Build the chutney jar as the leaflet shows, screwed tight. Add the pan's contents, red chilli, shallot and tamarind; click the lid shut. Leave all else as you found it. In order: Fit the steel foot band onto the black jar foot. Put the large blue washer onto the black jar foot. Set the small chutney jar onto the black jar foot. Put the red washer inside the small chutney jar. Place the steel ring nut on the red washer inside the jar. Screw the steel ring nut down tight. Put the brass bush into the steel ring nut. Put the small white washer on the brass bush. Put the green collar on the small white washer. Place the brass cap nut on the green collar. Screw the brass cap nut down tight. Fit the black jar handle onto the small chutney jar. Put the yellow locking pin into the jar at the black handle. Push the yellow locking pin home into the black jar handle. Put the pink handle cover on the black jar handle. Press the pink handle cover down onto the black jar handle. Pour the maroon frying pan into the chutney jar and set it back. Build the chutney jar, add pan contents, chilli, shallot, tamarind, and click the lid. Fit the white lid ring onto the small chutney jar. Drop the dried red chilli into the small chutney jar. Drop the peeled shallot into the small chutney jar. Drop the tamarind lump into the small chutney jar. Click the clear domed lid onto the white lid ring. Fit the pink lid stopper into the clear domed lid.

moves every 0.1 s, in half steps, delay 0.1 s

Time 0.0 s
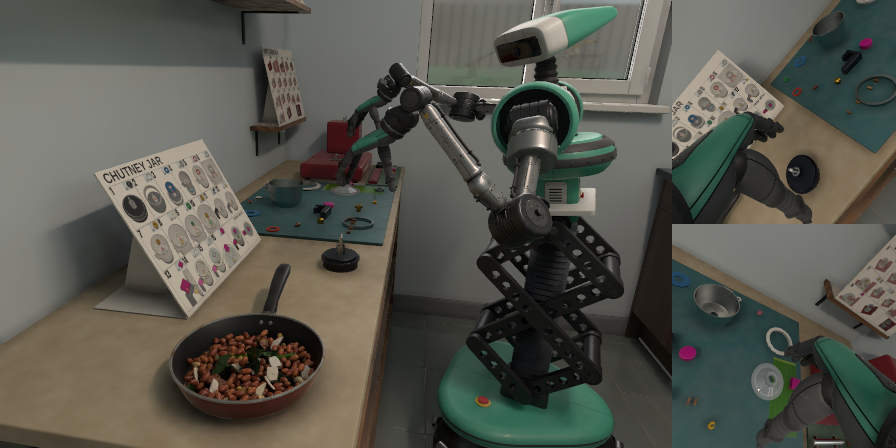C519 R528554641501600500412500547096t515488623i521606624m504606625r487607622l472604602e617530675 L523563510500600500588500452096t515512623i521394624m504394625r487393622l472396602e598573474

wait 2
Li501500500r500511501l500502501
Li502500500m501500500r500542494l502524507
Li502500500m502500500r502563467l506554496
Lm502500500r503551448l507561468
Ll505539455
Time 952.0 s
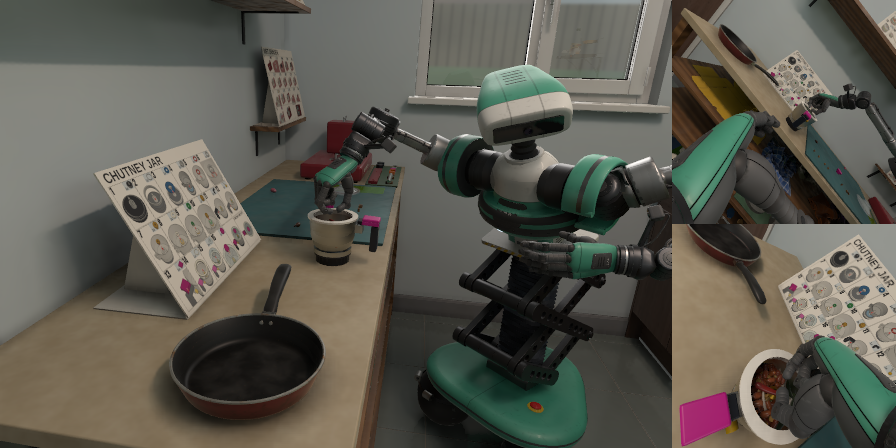C519 R502582511500600500418500443003t517534607i518561608m507543574r490540566l478540559e536541609 L616586484446504584584498554096t515522618i521385619m504384620r487384617l472388596e721536486

R502468500
R500488500
hold
hold
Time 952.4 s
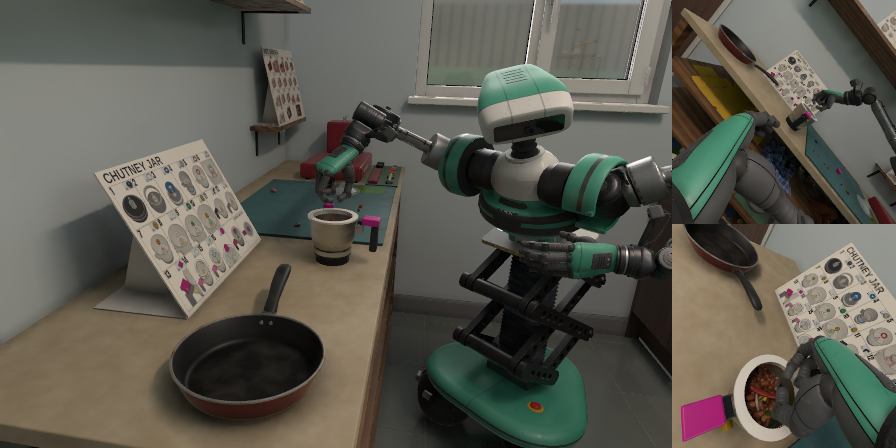C519 R502577510500600500418500443003t517534607i518561608m507543574r490540566l478539560e537540608 L616586484446504584584498554096t515522618i521385619m504384620r487384617l472388596e721536486

hold
hold
R493502517t500499500i500501500
R487506533502500500500t500493501i499507500
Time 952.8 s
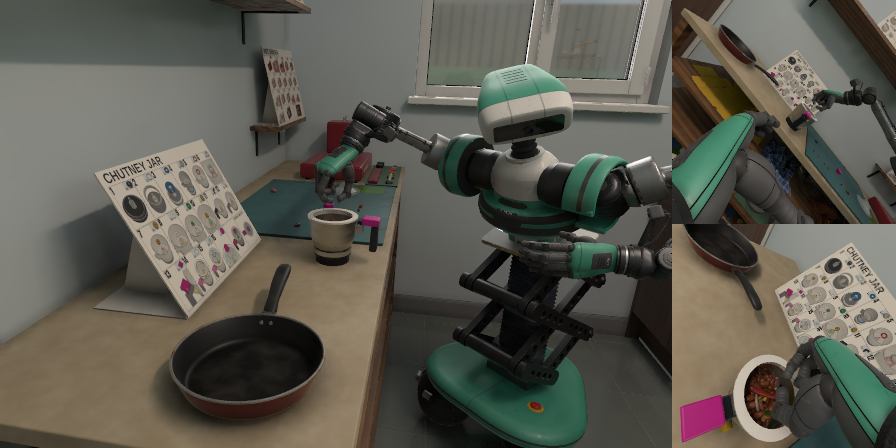C519 R502577511500600500418500443003t517534607i518561608m507543574r490540566l478539560e537540608 L616586484446504584584498554096t515522618i521385619m504384620r487384617l472388596e721536486

R485506541502500502500t500490501i499510500
R487504541502500502500t500491501
R487506539
R483508543502500500500t500498499
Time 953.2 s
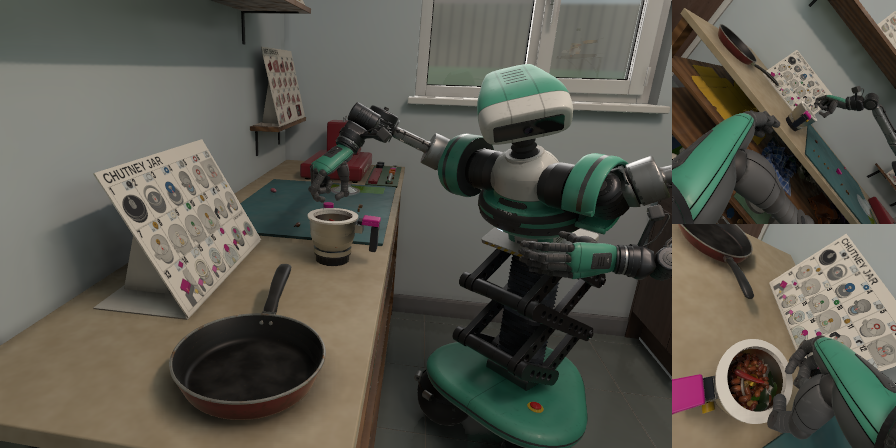C519 R498578519499600501418500443017t517524608i517570608m507543574r490540566l478539560e536541615 L616586484446504584584498554096t515522618i521385619m504384620r487384617l472388596e721536486

R474512570504500502500
R464516599e503528580
R459518612504502502500e507536588
R459520614504502504500
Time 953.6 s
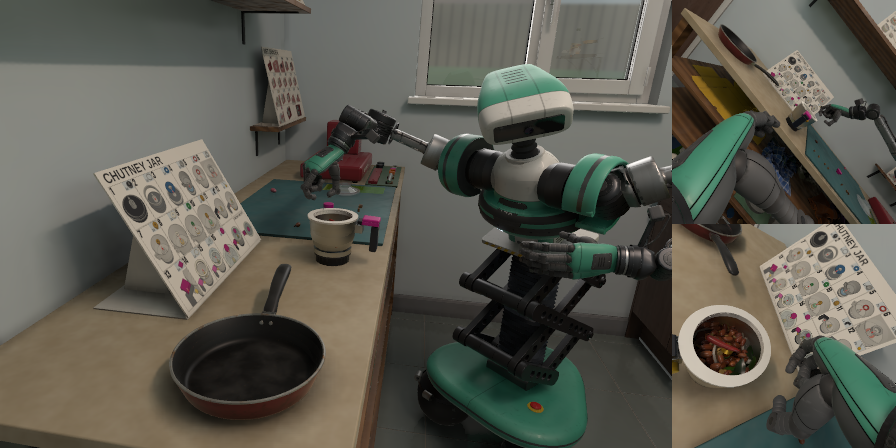C519 R492581536498600503418500443019t517523607i517571608m507543574r490540566l478539560e537544627 L616586484446504584584498554096t515522618i521385619m504384620r487384617l472388596e721536486

R459518612504500504500
R459518612506500502500
R459518612506500502500
R459520612506500503500
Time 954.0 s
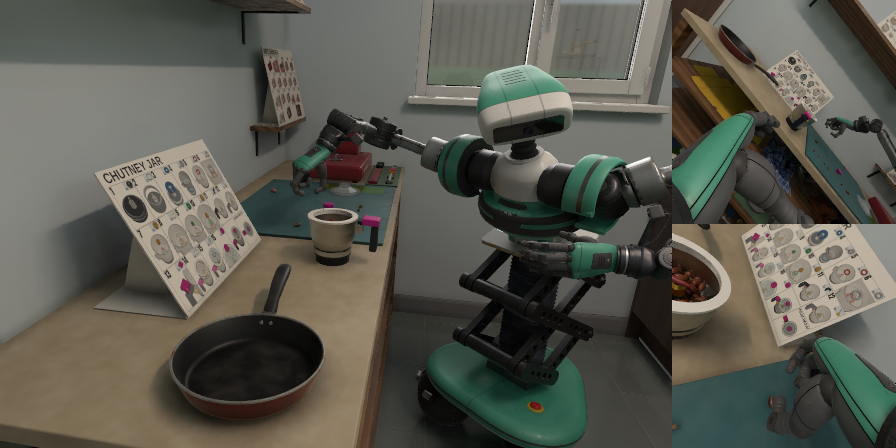C519 R483586560496600507418500443019t517523607i517571608m507543574r490540566l478539560e540552645 L616586484446504584584498554096t515522618i521385619m504384620r487384617l472388596e721536486

R459518612
R459520614504502502500
R459518614504502504500
R459520612506500503500
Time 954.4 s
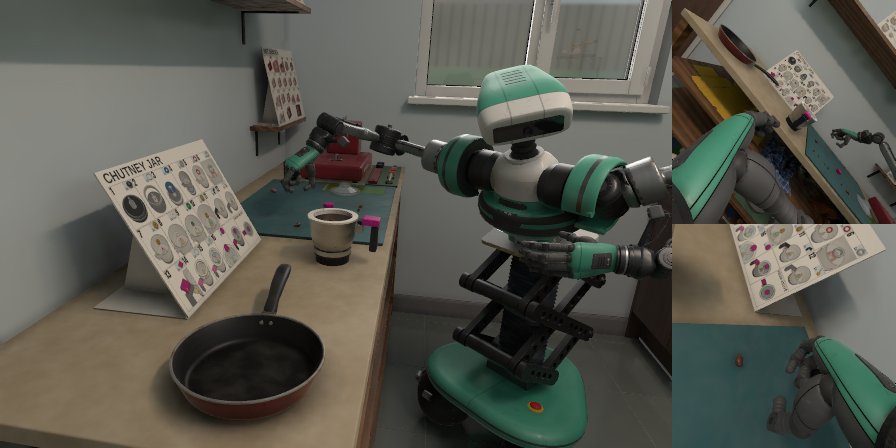C519 R474590584494599510417500444019t517523607i517571608m507543574r490540566l478539560e547559658 L616586484446504584584498554096t515522618i521385619m504384620r487384617l472388596e721536486

R459520612506500503500
R457518612504502504500
R457518612504502504500
R459518612504500504500
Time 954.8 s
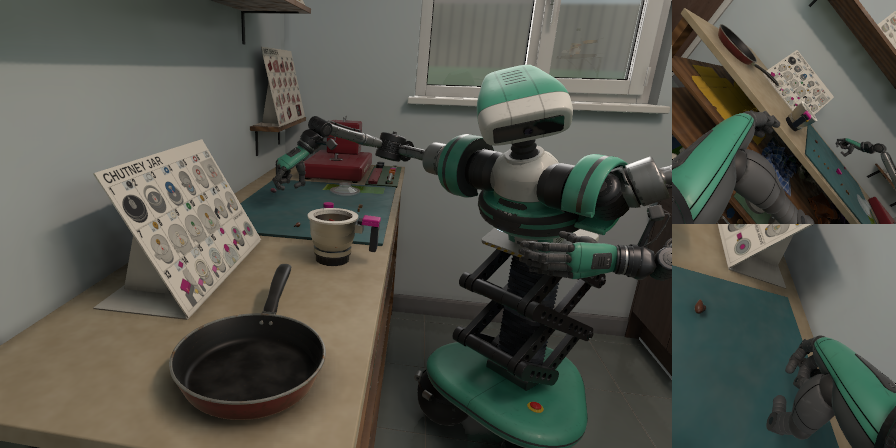C519 R465594609491599513417500444019t517523607i517571608m507543574r490540566l478539560e553566665 L616586484446504584584498554096t515522618i521385619m504384620r487384617l472388596e721536486

R459518612504500504500
R459520612504500504500
R457520612506502503500
R459518610506502503500
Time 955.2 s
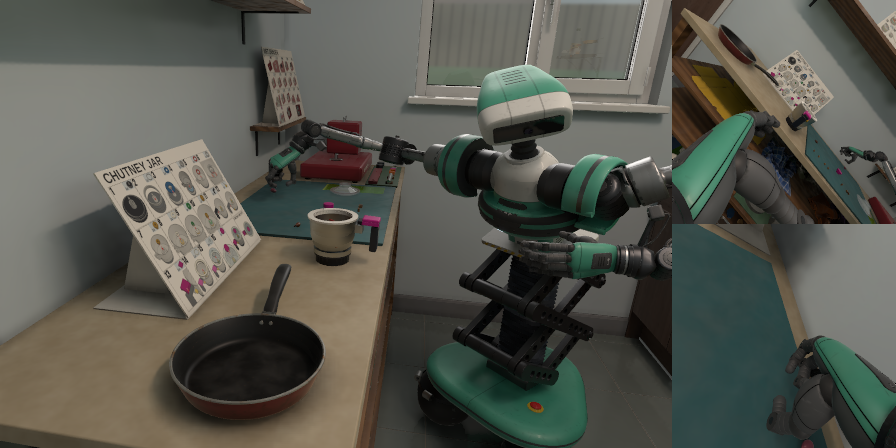C519 R456599633489598516417500444019t517523607i517571608m507543574r490540566l478539560e556570669 L616586484446504584584498554096t515522618i521385619m504384620r487384617l472388596e721536486

R464514595504500504500
R472514579504500504500
R478508556
R485506541
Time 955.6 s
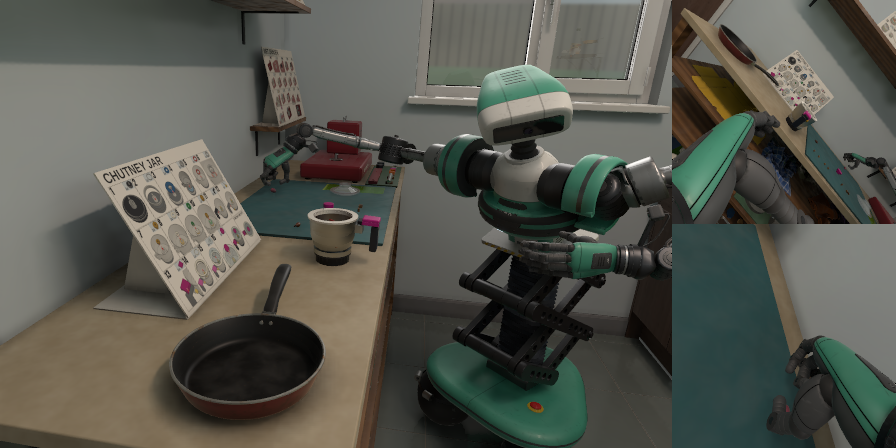C519 R449602652488597519417500445019t517523607i517571608m507543574r490540566l478539560e555570668 L616586484446504584584498554096t515522618i521385619m504384620r487384617l472388596e721536486

R487504533
R487506533502502502500
R487506533
R488504531502500502500
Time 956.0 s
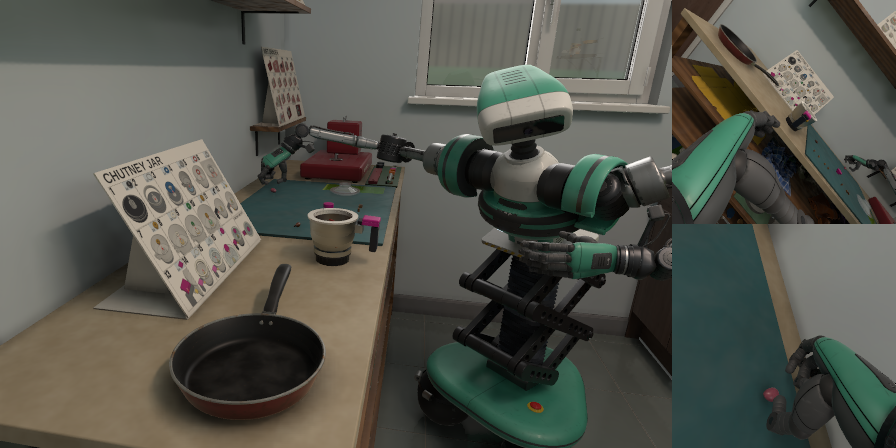C519 R446603659487597520416500445019t517523607i517571608m507543574r490540566l478539560e554568666 L616586484446504584584498554096t515522618i521385619m504384620r487384617l472388596e721536486

R494502521
hold
hold
hold
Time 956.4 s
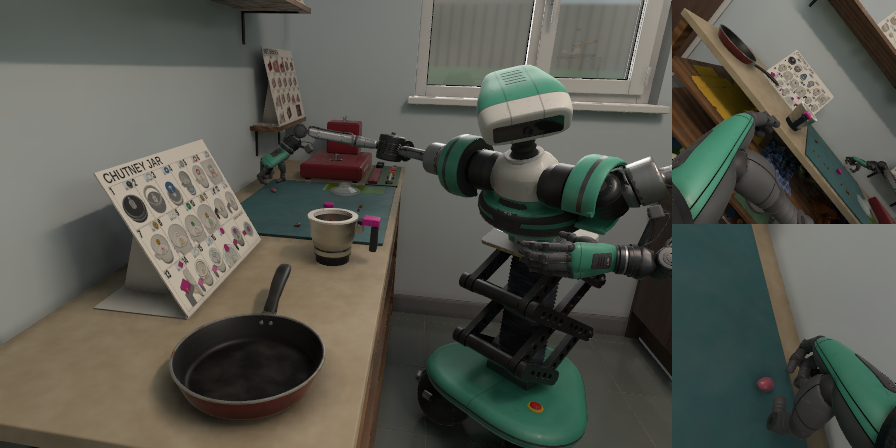C519 R445604663487597521416500445019t517523607i517571608m507543574r490540566l478539560e553567665 L616586484446504584584498554096t515522618i521385619m504384620r487384617l472388596e721536486

hold
hold
hold
R502502498
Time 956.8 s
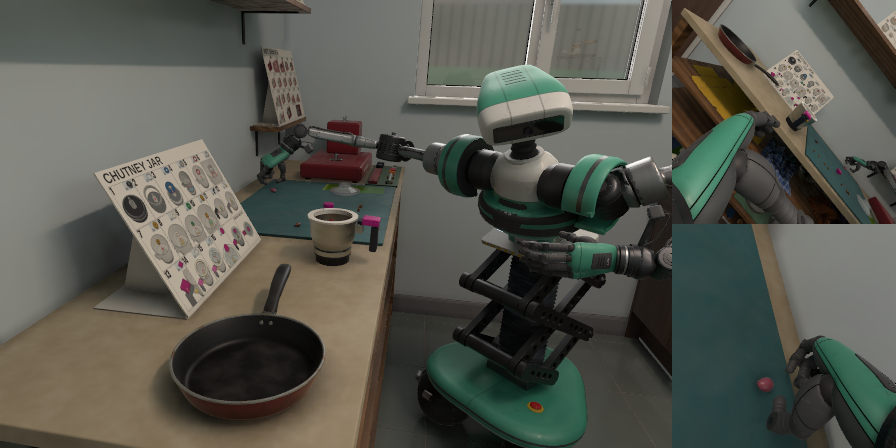C519 R445604663487597521416500445019t517523607i517571608m507543574r490540566l478539560e553567665 L616586484446504584584498554096t515522618i521385619m504384620r487384617l472388596e721536486

R504506498
R506508498
R506508498
R506508498
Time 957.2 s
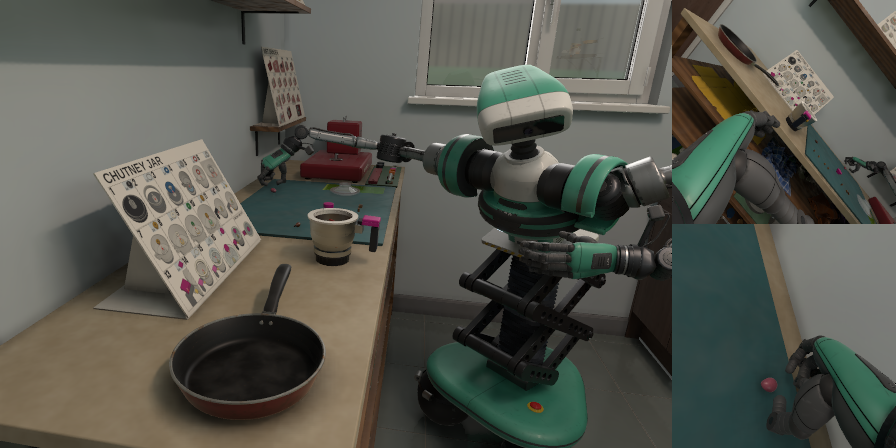C519 R446605663486597521416500445019t517523607i517571608m507543574r490540566l478539560e554568666 L616586484446504584584498554096t515522618i521385619m504384620r487384617l472388596e721536486

R504510498
R504510498
R502510498
R502510500
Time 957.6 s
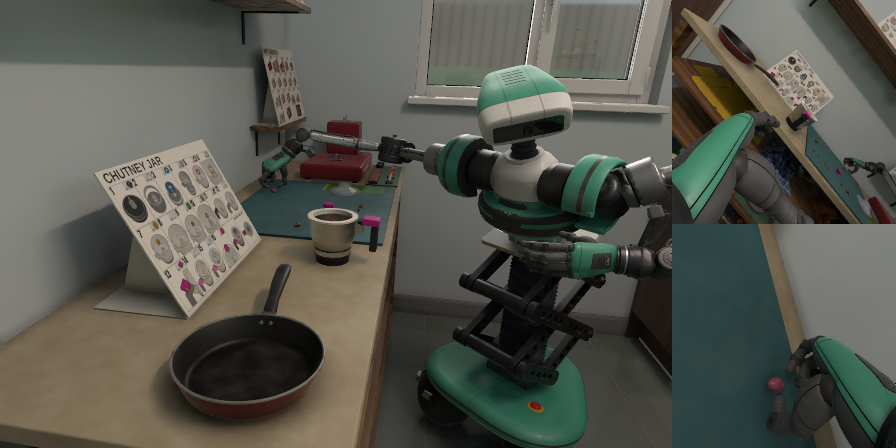C519 R447607662486597521416500445019t517523607i517571608m507543574r490540566l478539560e555569667 L616586484446504584584498554096t515522618i521385619m504384620r487384617l472388596e721536486

R500512500
R500512500
R500510500
R502508500
